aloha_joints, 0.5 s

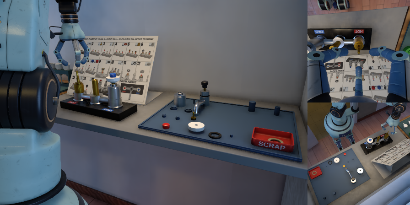R joints -39 10 95 -7 67 -17, 359 281 174, 0 0 -100, 52 85 0, 57, tips 0 -36 138, 32 18 138, -31 18 138. Torso joints 193. Base. Camera -257 -404 308, 83 46 -32, 48 -88 -2
[-0.681, 0.177, 1.664, -0.126, 1.163, -0.296, 0.40, 0.000, -0.036, 0.138, 0.032, 0.018, 0.138, -0.031, 0.018, 0.138, 0.193, 0.000, 0.000, 0.000]

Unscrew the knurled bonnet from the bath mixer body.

[-0.679, 0.186, 1.679, -0.128, 1.139, -0.278, 0.39, 0.000, -0.035, 0.137, 0.030, 0.017, 0.135, -0.029, 0.017, 0.135, 0.193, 0.000, 0.000, 0.000]
